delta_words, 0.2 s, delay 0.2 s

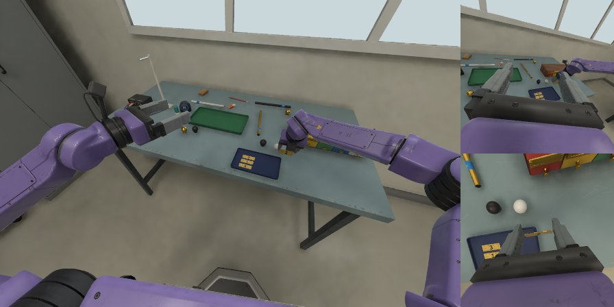R 257 487 486, 14 91 40, 95 0 -33, 59. L -151 224 362, 68 7 73, 73 -5 -68, 94. Base. Camera 572, 0 73 68, 100 0 0

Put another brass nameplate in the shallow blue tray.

R left 84 down 31 near 6 tipnear 7 tipleft 3 close 7 L right 0 tipaway 0 B500500500
